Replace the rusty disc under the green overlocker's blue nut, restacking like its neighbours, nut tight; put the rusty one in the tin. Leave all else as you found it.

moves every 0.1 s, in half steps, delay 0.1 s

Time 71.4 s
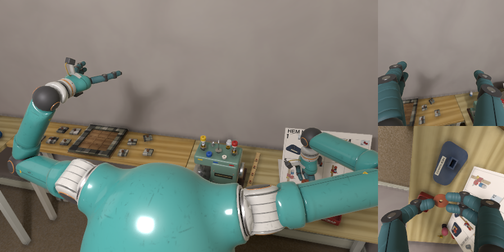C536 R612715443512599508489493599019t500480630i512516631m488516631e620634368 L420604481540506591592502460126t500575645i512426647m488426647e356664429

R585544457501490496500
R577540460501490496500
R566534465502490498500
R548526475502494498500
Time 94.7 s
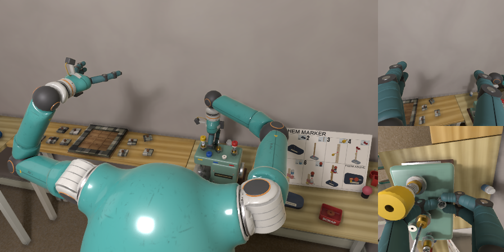C536 R521702497499600500531500595004t500487628i512509630m488509630e567648438 L420605481540506591592502460126t500575645i512426647m488426647e356664429

R500434500t500504499m500496499
R500426500
R500434502
R502454500
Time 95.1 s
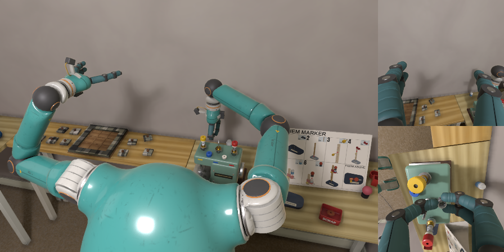C536 R521689497499600501531500595004t500488629i512508630m488509630e566641439 L420604481540506591592502460126t500575645i512426647m488426647e356664429

R506470489
R509478477
R516488464
R521498454e547498479
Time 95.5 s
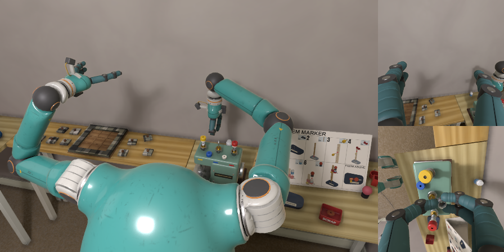C536 R524684491499600501531500595004t500488629i512508630m488509631e571640437 L420605481540506591592502460126t500575645i512426647m488426647e356664429

R520508459
R514514470
R507512484
hold
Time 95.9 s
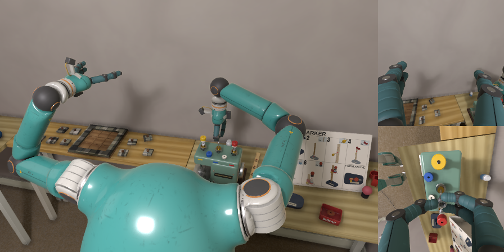C536 R526686486500600501531500595004t500488629i512508630m488509631e578640433 L420605481540506591592502460126t500575645i512426647m488426647e356664429

Rm500495498
hold
hold
R500506500
R500510500
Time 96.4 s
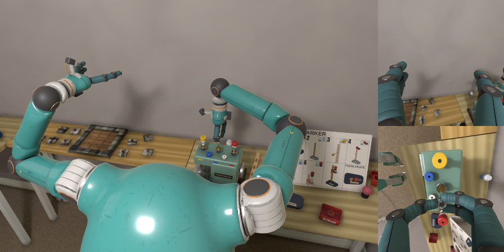C536 R526686486499600500531500595004t500487629i512508630m488509631e578641433 L420604481540506591592502460126t500575645i512426647m488426647e356664429

R500512500
R500510500
R500510500
R500512500
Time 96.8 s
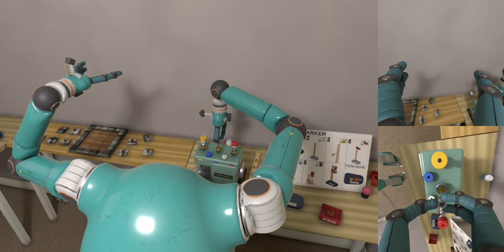C536 R526689486499600500531500595004t500487629i512508630m488509631e578642433 L420604481540506591592502460126t500575645i512426647m488426647e356664429

R500522500
R500534500
R500538500
R500532500
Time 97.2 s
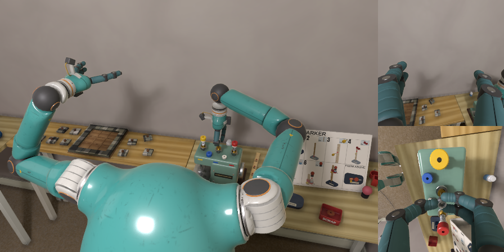C536 R526694486500600500531500595004t500487629i512508630m488509631e578645433 L420604481540506591592502460126t500575645i512426647m488426647e356664429

R500522500
R500514500t500503499i500497498m500496497
R500508500500502500500t500501499i500499499m500499499
R500504500500504500500t500499500i500501500m500501500
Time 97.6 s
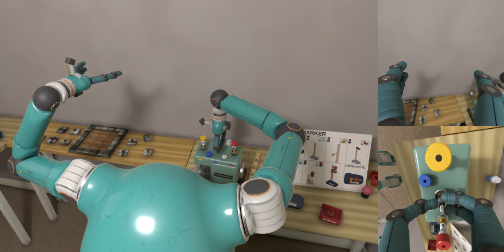C536 R526699486500600500531500595004t500487629i512508630m488509630e578647433 L420604481540506591592502460126t500575645i512426647m488426647e356664429

R500506500500500500500t500498500i500503501m500502501
R500504500500496500500t500497499i500504500m500504500
R500490500t500496500i500505500m500505500
R500472500t500493500i500509500m500509500
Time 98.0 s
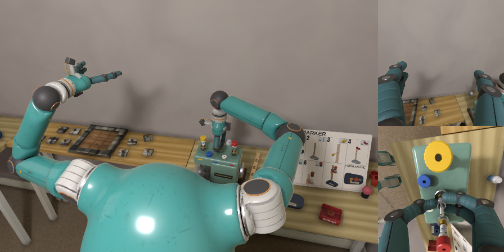C536 R526699486500600500531500595010t500485629i512511630m488511631e578647433 L420605481540506591592502460126t500575645i512426647m488426647e356664429

R500456500t500496501i500507500m500507500
R500450500m500504500
R500456500
R500468500500494500500t500499500i500502500m500502500
